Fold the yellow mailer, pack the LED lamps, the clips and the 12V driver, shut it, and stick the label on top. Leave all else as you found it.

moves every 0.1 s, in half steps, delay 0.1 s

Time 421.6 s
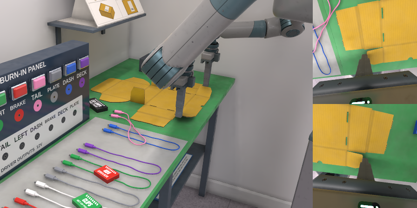C524 R571652651500600501540499592000e655571642 L534653564500600499539501592000e512578483

R500486498 L500484498
R511520525 L489518471
R515546532 L484546462
R510550517 L491554475
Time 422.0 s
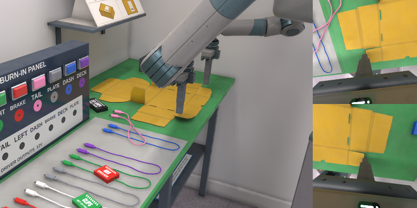C524 R572653653500600500540500592000e655570643 L533653562500600500539500592000e511578481

R501534494 L502536498
R494508483 L506508515
R491478475496500502500 L511478523506500499500e494494513
R487458468489500505500 L513460528510500497500
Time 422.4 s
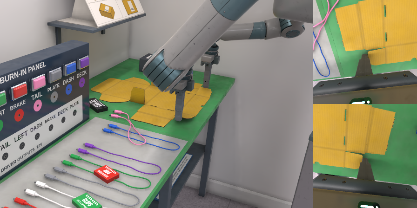C524 R572657652500600500540500592000e654571641 L533657563500600500539500592000e513579481

R483450456483500506500 L520448540519500494500
R476450441481500510500 L526448553521500490500
R470460428479500510500 L533458568523500491500
R467476420477500511500 L536472576523500491500
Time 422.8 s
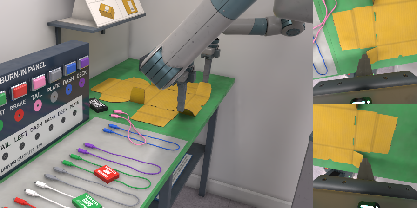C524 R568647643495599489539512591000e655570642 L537648571505599511539488591000e512578482

R468486428477500509500 L530486572523500491500
R471496432479500510500 L527496563523500491500
R475510437481500508500 L526512555521500492500
R476522441483500508500 L525522549517498492500e521512512
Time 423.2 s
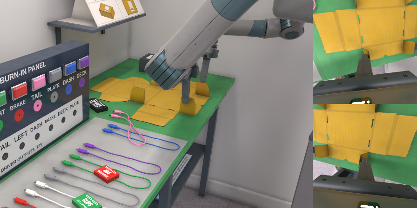C524 R563646633491597478538524589000e654572640 L541646583510597522539476589000e514580485

R479534451485500506500 L521534543515500494500e521512512
R482542460489500507500 L518542538513500495500e523512513
R487544468494500503500 L513546528
R493540477 L508540517
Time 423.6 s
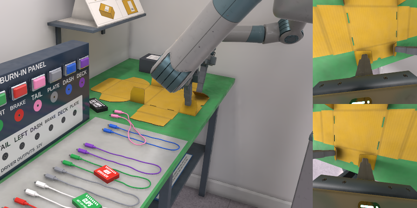C524 R560654624487594469537534586000e652577635 L545654591513594531537467587000e519582487

R496526485 L505526509
R498504496 L502504500
R501462508504500498500 L493462491498500500500
R498426522508500497500 L481426486494500501500
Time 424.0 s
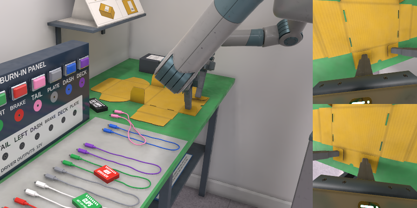C524 R559657622487594469537534586000e651578633 L546657592513594531537467587000e521583488

R475410545513500495500 L449412486489500505500
R455424561513500493500 L423424489485500506500e441454524
R443450580515500494500 L399450483483500506500e439450519
R449474595515500492500 L393474470483500508500e445454506
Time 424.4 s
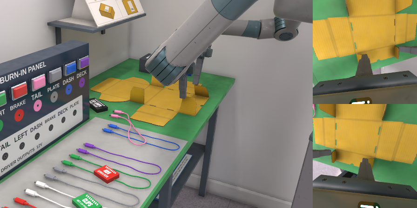C524 R553642633490597477538525589000e644573640 L534642590510597523538475589000e511576491

R470500607517500492500 L400502444483500508500
R494520612517500492500 L410520426483500508500
R507534614517500494500 L417532412485500506500
R512534608517500496500 L425534415485500506500
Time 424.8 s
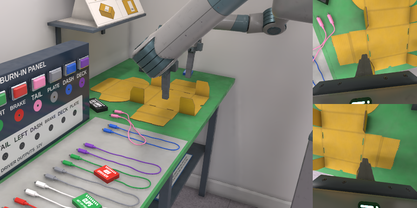C524 R549645653495599486539515591000e635569644 L517645579506599513539486591000e504571485

R508522575512500497500 L448526440
R504510537 L475512471
hold
L500498496
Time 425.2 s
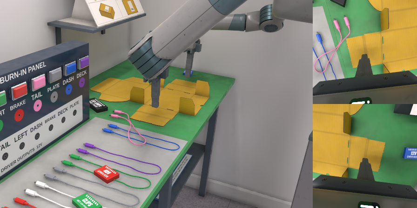C524 R550648663496599491539510591000e633567645 L510648571504600509539490591000e503570481

hold
R502500502502500500540 L497500494500500502540
R506516533504500498540 L481516476496500502540
R511532564506500497540 L465532456494500503540
